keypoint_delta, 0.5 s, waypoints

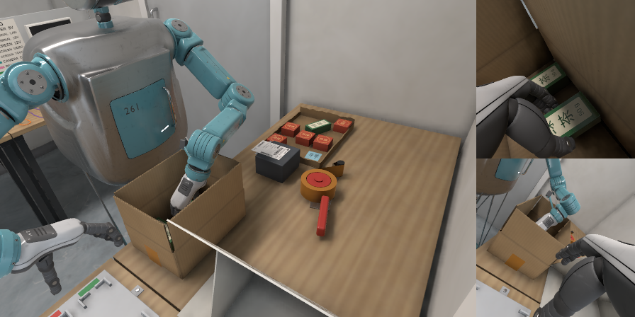R -303 440 332, 11 98 15, 67 -19 72, 96, tips 15 -12 123, 21 106 124, 4 106 125. L -179 598 619, 1 93 36, 59 -29 75, 43, tips 15 -18 124, 21 -75 125, 4 -77 125. Base. Camera 645, -4 57 82, 100 6 0

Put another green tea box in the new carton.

R499500500503501500502499500t500500500i500500500m500500500 L500514501491504488509496508t501500500i500501500m500501500 B500499500
